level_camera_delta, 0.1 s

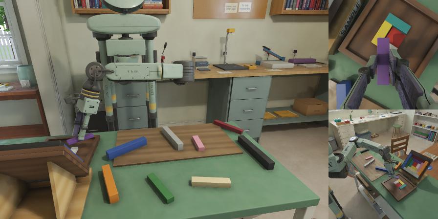R -324 361 660, -30 93 -22, -61 0 79, 24. Camera 450, 0 37 93, 100 1 0

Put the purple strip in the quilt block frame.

R465506512500531500494
